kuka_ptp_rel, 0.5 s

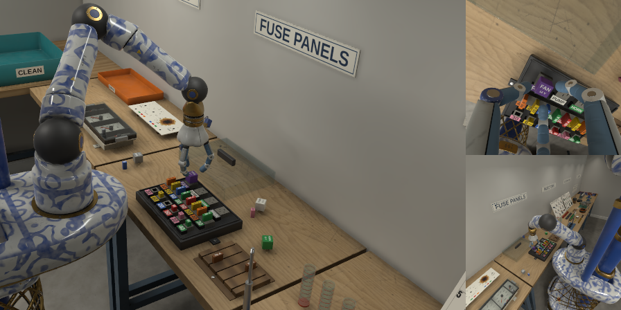R joints -57 47 -66 118 55 54 51, 457 46 97, 0 1 -100, -1 -100 -1, 46, tips 0 -30 147, 27 16 147, -27 15 147. Torso joints 540. Base. Camera -241 -1103 874, 52 71 -48, 82 -56 7

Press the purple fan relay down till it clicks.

GRIP(8.9)
SET_thumb({thumb_x 0.0, thumb_y 20.4, thumb_z 0.6})
SET_index({index_x -15.9, index_y -9.1, index_z 0.8})
SET_middle({middle_x 15.9, middle_y -9.0, middle_z 0.8})
